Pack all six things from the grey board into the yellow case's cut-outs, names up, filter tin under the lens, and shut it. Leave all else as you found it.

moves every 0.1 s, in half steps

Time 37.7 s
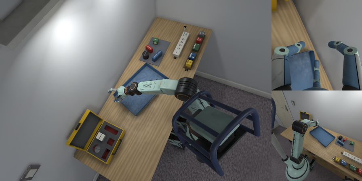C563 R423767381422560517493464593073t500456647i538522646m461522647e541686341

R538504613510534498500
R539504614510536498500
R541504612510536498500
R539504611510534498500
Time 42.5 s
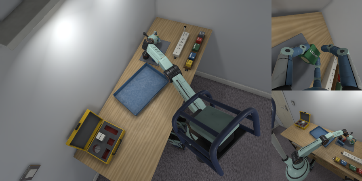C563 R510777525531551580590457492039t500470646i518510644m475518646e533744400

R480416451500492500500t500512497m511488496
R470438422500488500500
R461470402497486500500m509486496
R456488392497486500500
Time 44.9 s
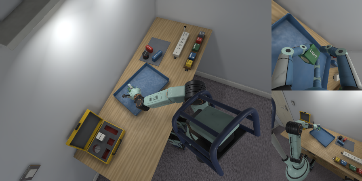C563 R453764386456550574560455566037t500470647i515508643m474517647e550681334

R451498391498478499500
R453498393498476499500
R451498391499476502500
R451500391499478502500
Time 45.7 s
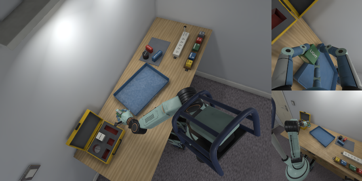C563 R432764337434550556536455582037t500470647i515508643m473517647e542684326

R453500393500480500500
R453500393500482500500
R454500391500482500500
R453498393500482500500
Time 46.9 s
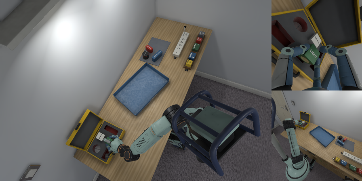C563 R413770292423550539516455588037t500470647i515508643m473517647e525696308

hold
hold
R500500500500500497500m509485495
R500504500498500496500
R500508500498502496500
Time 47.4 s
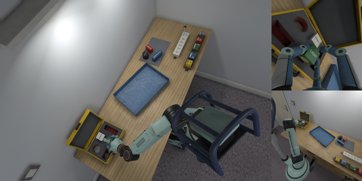C563 R413770292424552539515456588037t500470647i515508643m473516647e525696308

R500508500
R500510500
R500510500
R500510500
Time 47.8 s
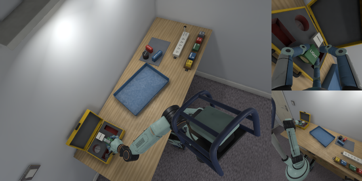C563 R413772292425553540515456588037t500470647i515508643m472516647e524697307

R500510500
R500510500
R500510500
R500510500
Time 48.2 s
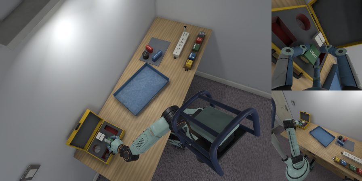C563 R413774292425553540515456588037t500470647i515508643m472516647e523697307

R500510500
R501508498
R501508498
R500508500
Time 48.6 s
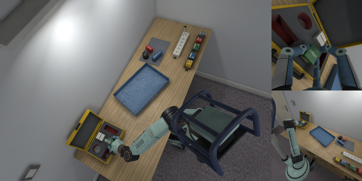C563 R413777292425553540515456588037t500470647i515508643m472516647e523698307

R499510502
R500510500
R500510500
R500508500
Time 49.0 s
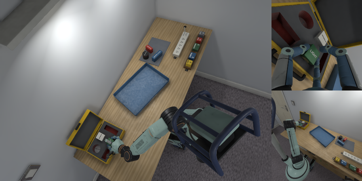C563 R413779292425553540515456588037t500470647i515508643m472516647e522699306

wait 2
R500502500t500506498m506493498
R499500502t500499500m500499500
R499498502t500498500i502501500m498501500
R499492502t500496500i504502500m496501500
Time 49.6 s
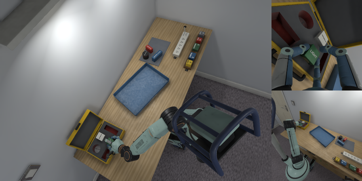C563 R413779292425553539515456588040t500468647i515509642m471518647e522699306

R500480500t500490500i514508502m492504499
R501470498i515509503m492504499
R505466497t500495500i514508503m497502500
R505466497i508505502
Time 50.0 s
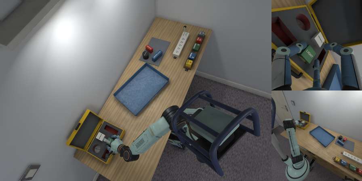C563 R413773292425553539515456588062t500459647i529517645m464521647e524697307

R503480500i505503501m502499500
R500494500
R500500500
hold
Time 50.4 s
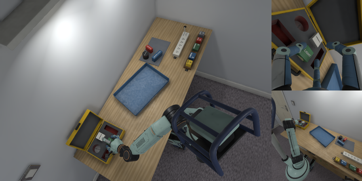C563 R414770292425553540515456588064t500460647i534519646m465520647e525696308

R502496501t500494500i506504501m495503500
R502478510498502499500t500487500i512507501m489506500
R507462523498504499500
R522470556500510500500t500493500
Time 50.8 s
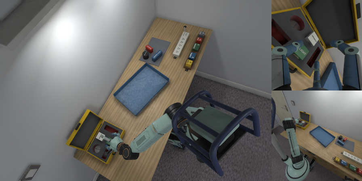C563 R415765296426553541517456588086t500448647i544525647m456525647e527694310

R532488588500516500500
R538496605498520499500
R540500609498522499500
R540502609497524500500
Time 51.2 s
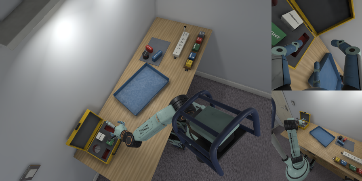C563 R424764319433554551530457585089t500447647i546526647m455526647e534689318

R540502607497526500500
R540502609498528499500
R539502608498528499500
R539500608497528497500
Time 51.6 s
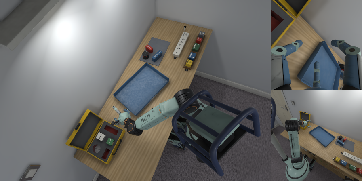C563 R433765344444555562546459579089t500447647i546526647m455526647e539686324

R540500607497530497500
R540502607498532499500
R539502608498532499500
R539502608497532500500
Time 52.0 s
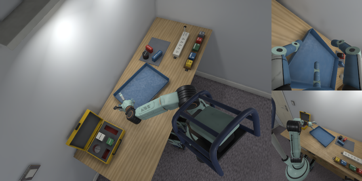C563 R442765368460557572563460567089t500447647i546526647m455526647e541685329

R539502608497532500500
R539502611498532499500
R537500610498532499500
R539502608498532499500
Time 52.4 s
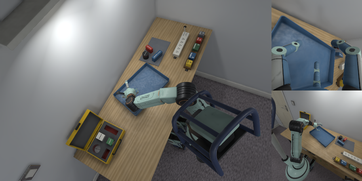C563 R451766393478559578577462551089t500447647i546526647m455526647e540686334

R539502608498532499500
R536500608497532500500
R537500610497530500500
R537502610498530499500
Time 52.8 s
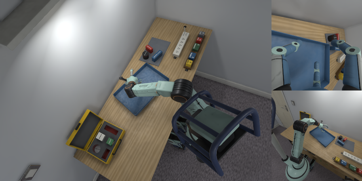C563 R460766417497561579587463532089t500447647i546526647m455526647e536689341

R539502608498530499500
R537502610498530499500
R539502611498528499500
R537502610498526499500
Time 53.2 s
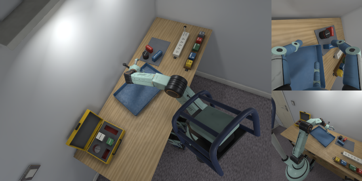C563 R469766441515563576592462513089t500447647i546526647m455526647e530696351

R537500610500526500500
R539502611500526500500
R541502612498524499500
R539502611498522499500
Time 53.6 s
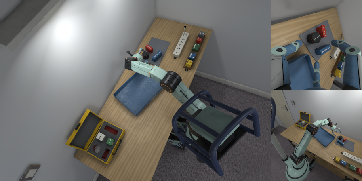C563 R478767466530565570592462496089t500447647i546526647m455526647e524707365

R537502607500520500500
R533508596500516500500
R529514579501512498500
R518526548503508500500
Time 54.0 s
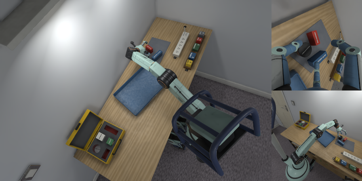C563 R485769485538565565591462485089t500447647i546526647m455526647e521725380

R507534521
R501522506
R499508502
R500502500500500500500
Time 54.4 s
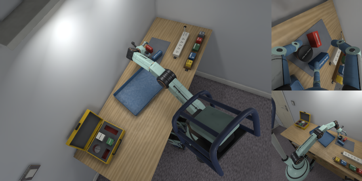C563 R485773486539565566591462484089t500447647i546526647m455526647e521728382

hold
hold
R500520500
R499540502501502498500
R499542502
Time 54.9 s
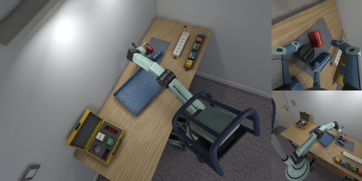C563 R485778486539564566591461483089t500447647i546526647m455526647e520730383

R500532500
R501516498
R500506500
hold
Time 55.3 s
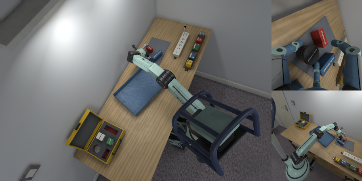C563 R485782486540564566591461483089t500447647i546526647m455526647e520731383

R500500500
Rt500506500i495497500m505497500
R500498500t500512500i490494500m510494500
Rt500512500m510494500
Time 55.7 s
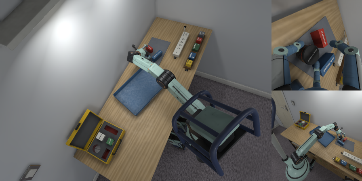C563 R485782486540564566591461483075t500455647i540523647m460523647e520731383

R500498500t500512500i490494500m510494500
Rt500512500i489494500m510494500
Rt500501500i492496500m501500500
Rt500503498i497498498m505496498
